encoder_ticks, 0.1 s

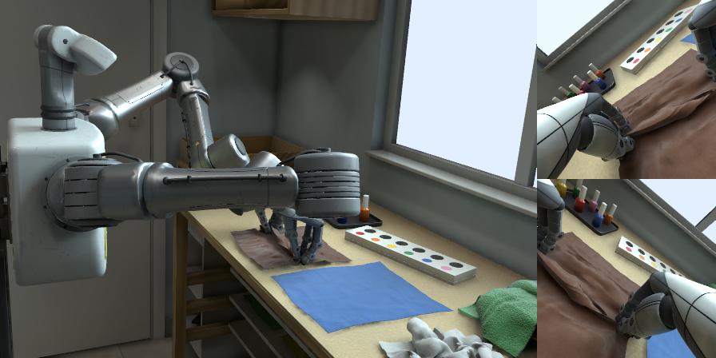R joints 88 56 -91 136 47 -80 106, 560 -95 17, 0 0 -100, 100 1 0, 0, tips 18 47 135, 25 58 136, 7 56 135, -11 51 132. L joints 106 54 -114 136 46 -66 119, 559 91 16, 0 0 -100, -100 0 0, 0, tips 19 -53 133, 24 -71 134, 6 -62 135, -11 -65 132. Torso joints 530. Base. Camera -31 -1192 517, 40 88 -25, 91 -40 5
3044,2690,1009,3596,2585,1138,3254,0,18,47,135,25,58,136,7,56,135,-11,51,132,3258,2667,753,3594,2573,1298,3397,0,19,-53,133,24,-71,134,6,-62,135,-11,-65,132,530,0,0,2048

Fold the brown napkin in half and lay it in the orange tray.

3051,2693,1014,3597,2597,1136,3250,1,21,70,126,23,45,131,6,50,132,-11,52,132,3266,2673,757,3597,2584,1298,3391,0,20,-67,126,24,-70,134,6,-55,133,-11,-64,132,530,0,0,2048
